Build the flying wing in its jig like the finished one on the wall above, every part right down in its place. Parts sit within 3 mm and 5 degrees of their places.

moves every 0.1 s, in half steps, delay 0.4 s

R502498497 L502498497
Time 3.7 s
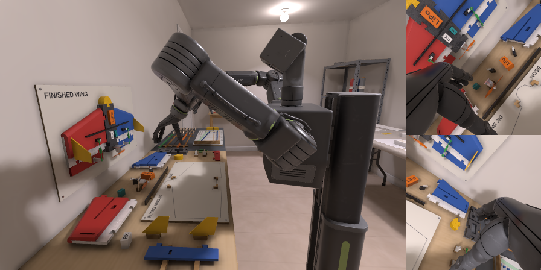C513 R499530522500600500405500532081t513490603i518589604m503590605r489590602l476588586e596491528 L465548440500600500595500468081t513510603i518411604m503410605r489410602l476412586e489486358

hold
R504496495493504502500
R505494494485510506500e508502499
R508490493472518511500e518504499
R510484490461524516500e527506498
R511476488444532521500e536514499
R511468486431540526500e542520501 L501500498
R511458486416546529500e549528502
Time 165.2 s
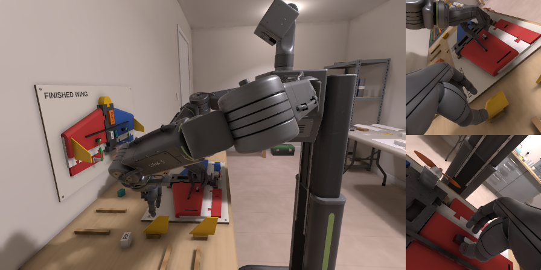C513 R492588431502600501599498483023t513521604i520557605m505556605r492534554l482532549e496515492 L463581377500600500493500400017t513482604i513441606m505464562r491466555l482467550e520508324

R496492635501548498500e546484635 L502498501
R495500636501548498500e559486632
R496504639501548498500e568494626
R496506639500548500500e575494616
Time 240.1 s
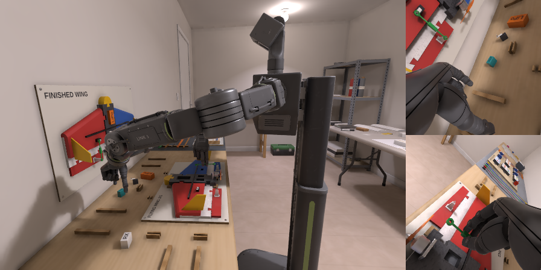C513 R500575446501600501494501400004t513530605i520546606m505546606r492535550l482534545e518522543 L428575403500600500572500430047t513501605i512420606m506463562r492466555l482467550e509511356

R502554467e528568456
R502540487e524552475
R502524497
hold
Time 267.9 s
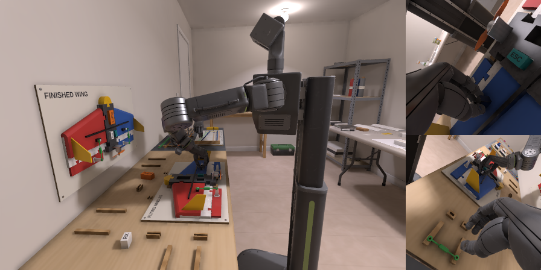C513 R494575576500600500491500400018t513524605i520554605m505554605r491533555l482533550e564514590 L496592483506596527400504509008t512474605i520454606m506453606r492465549l482466545e478518411

L502500497t501493498i499504498m500503498
Lt500498500i500501500m500501500
Lt500501500i500499500m500499500
Lt500501500i500498500m500498500
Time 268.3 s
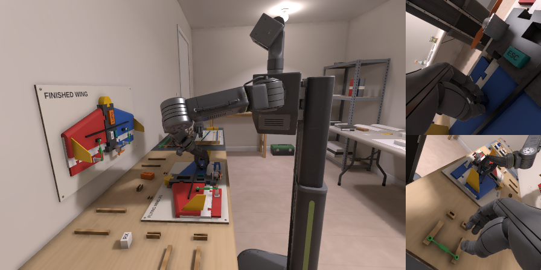C513 R494575576500600500491500400018t513524605i520554605m505554605r491533555l482533550e564514590 L496593483504596529400501509008t512474605i520454606m506453606r492465549l482466545e478518410

Lt500502500i500498500m500498500
L501500498t500502500i500497500m500497500
Lt500505500i500492500m500493500r500500501l500500501
Lt500504499i500489499m500492499l500501502
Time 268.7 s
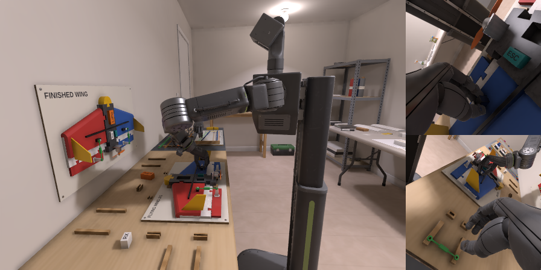C513 R494575576500600500491500400018t513524605i520554605m505554605r491533555l482533550e564514590 L496593483504596529400502509010t512475605i520453606m506452607r492465549l482466545e478518410

Lt501501499i500489499m500495499r500500502l501502502
Lt501499499i500495499l501501502
Li500501500r500500502l501501502
Lt500499500
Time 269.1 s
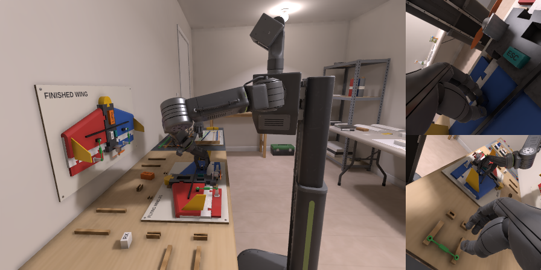C513 R494575576500600500491500400018t513524605i520554605m505554605r491533555l482533550e564514590 L496594483504596529400502509015t512477605i520450606m506449606r492465550l482466545e478518410

Lr500500502
Ll500500501
Li500501500r500500502
hold
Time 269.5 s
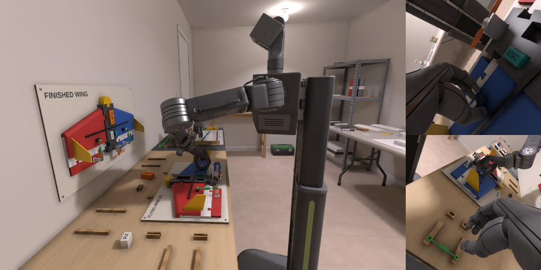C513 R494575576500600500491500400018t513524605i520554605m505554605r491533555l482533550e564514590 L496594483504596529400502509023t513478604i520442605m506444605r492465552l483468548e478518410

Ll500499501
Lr500501501
hold
R501506498t500495499i500505500m500505500 L501490498
R501518498t500494499i500507500m500507500 L502474497
R501534498 L500454493
R502548497t500497500 L499436482497500500500
R501560496 L496428465492500501500
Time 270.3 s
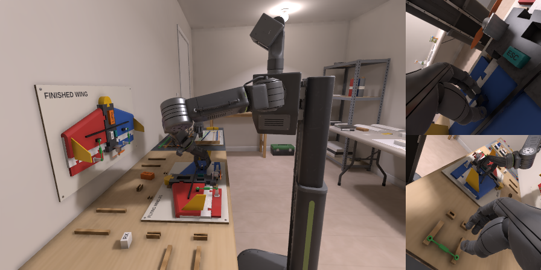C513 R494575576500600500491500400018t513524605i520554605m505554605r491533555l482533550e564514590 L496594483504596529400502509022t513478604i520444605m506444605r492466555l482467550e478518410

R501564496 L494434445487500500500
R501560498 L491446428484500501500e506452452
R501548498e486520489 L490456417482500501500
R501532498 L488458406479502502500
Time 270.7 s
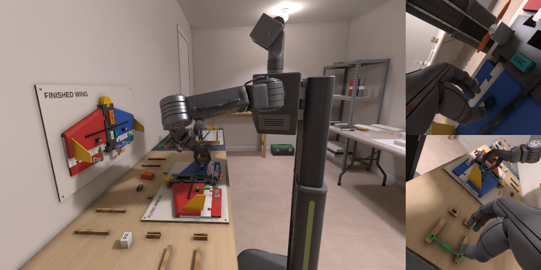C513 R494580576500600500491500400030t513518604i520561605m505561605r491533555l482533550e563516590 L496588482504596529400501509022t513478604i520444605m506444605r492466555l482467550e478515408

L486456392475502504500e519444442
L485456386475502504500e523434442
L486456389475500504500e526430449
L488464406478500503500e523450460
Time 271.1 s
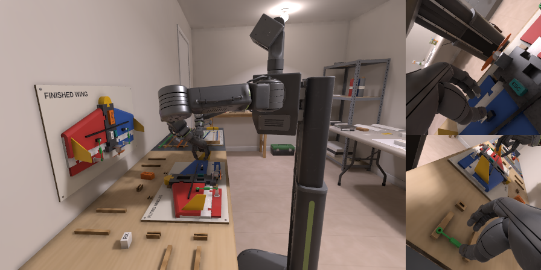C513 R494590576500600499491499400031t512518604i520561605m505561605r491533555l482533550e561521588 L494578472503598522400501508022t513478604i520444605m506444605r492466555l482467550e479508400

L491472428482500501500e518466469
L493482452e512484481
L496490475493500500500e506494489
hold
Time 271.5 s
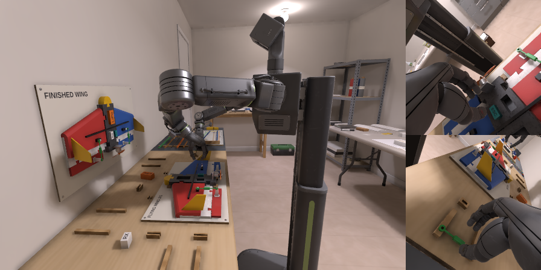C513 R494593576500600500491500400031t512518604i520561605m505561605r491533555l482533550e560521588 L492571454501600509400500509022t513478604i520444605m506444605r492466555l482467550e483498390

hold
hold
R502508497t500503500i500498500m500498500
R502516497503500500500t500506500i500496500m500496500
